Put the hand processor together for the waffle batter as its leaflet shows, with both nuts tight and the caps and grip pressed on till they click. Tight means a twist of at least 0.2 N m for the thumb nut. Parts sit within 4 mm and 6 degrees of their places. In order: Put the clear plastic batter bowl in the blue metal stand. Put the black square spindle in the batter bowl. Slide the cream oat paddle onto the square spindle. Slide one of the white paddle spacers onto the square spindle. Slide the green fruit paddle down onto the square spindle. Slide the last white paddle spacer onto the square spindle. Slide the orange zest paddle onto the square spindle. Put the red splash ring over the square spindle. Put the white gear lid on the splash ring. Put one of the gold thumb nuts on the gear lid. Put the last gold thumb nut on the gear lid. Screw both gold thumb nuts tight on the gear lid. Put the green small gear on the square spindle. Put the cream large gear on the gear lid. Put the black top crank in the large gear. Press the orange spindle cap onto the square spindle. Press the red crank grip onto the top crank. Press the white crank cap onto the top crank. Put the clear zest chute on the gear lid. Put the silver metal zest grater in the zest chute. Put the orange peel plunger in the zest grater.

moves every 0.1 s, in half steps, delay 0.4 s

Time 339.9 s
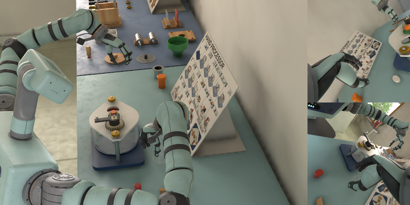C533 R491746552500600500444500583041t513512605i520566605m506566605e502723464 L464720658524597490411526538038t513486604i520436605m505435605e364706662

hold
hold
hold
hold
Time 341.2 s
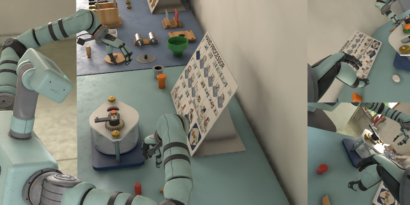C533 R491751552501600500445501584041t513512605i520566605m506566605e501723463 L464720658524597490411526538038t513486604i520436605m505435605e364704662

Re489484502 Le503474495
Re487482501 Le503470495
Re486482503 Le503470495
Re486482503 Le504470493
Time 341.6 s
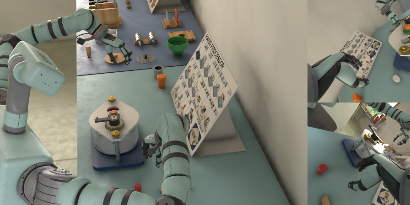C533 R491752552500600500445500584041t513512605i520566605m506566605e499720463 L464720658524597490411526538038t513486604i520436605m505435605e363699661

Re486482503 Le504472493
Re486482503 Le506476494
Re485480504 Le506474494
Re485480504 Le507474493
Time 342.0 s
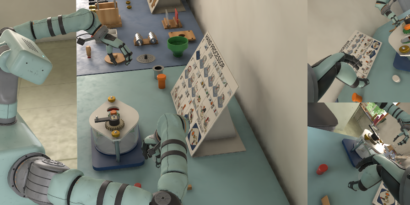C533 R491751552500600500445500584041t513512605i520566605m506566605e496715463 L464720658524597490411526538038t513486604i520436605m505435605e362692659

Re485482504 Le507476493
R497496498e487484505 L498496496e506480494
Re489486505 Le506482494
Re489488505 L498496499e506486494
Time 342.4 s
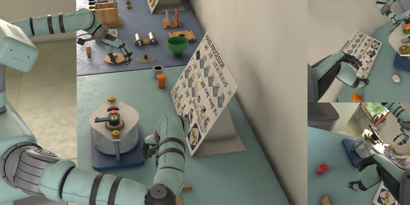C533 R491752553500600500445500584041t513512605i520566605m506566605e493710463 L464721658524597490411526538038t513486604i520436605m505435605e362686658

Re492490504 Le506490494
R499494497e495492504 L498494499e505492496
Re495496504 Le507496497
hold
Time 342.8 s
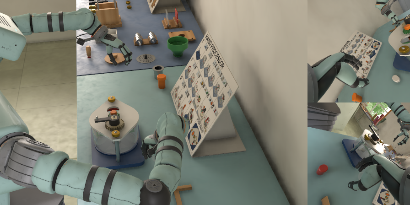C533 R491752552500600500445500584041t513512605i520566605m506566605e490707464 L464721658524597490411526538038t513486604i520436605m505435605e362681657

hold
hold
R500494500
hold
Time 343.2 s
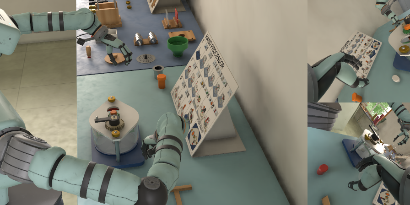C533 R491751552500600500445501584041t513512605i520566605m506566605e489705464 L464720658524597490411526538038t513486604i520436605m505435605e363680656

hold
B500502497
B500509486
B500520470
B501529456
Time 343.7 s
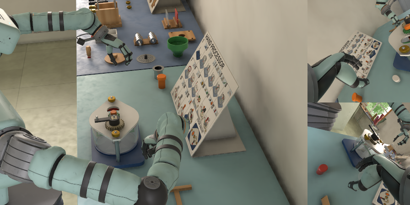C533 R491751552500600500445501584041t513512605i520566605m506566605e489705464 L464721658524597490411526538038t513486604i520436605m505435605e363680656

B502536445
B503542437
B503545432
B503545431
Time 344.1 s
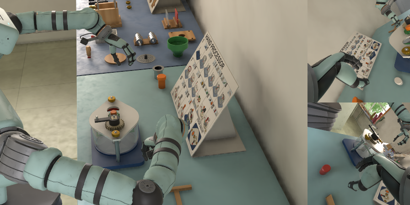C533 R490752549500600500451500587041t513512605i520566605m506566605e479705461 L470720656523597489414525543038t513486604i520436605m505435605e370680663

B502543435
B502538442
B502530453
B501522467
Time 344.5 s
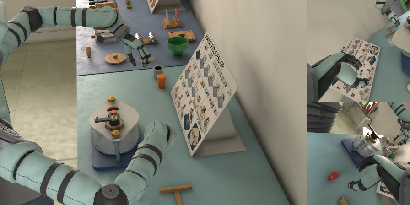C533 R484751543500600499469501595041t513512605i520566605m506566605e456705458 L485720652520597484424526559038t513486604i520436605m505435605e390680678

B500512482
hold
hold
hold
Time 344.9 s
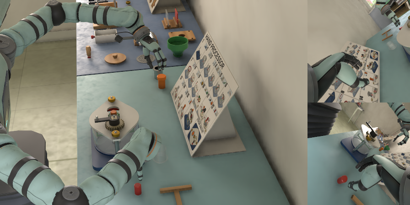C533 R479751538500600499485501599041t513512605i520566605m506566605e439705458 L498721646517597481434526571038t513486604i520436605m505435605e407680685

hold
hold
hold
hold
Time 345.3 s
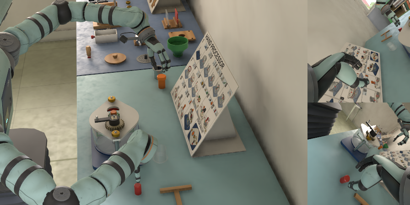C533 R479751537500600500487501599041t513512605i520566605m506566605e438705458 L500720644517597481436526572038t513486604i520436605m505435605e408680686

hold
hold
R498498499502498501500
hold
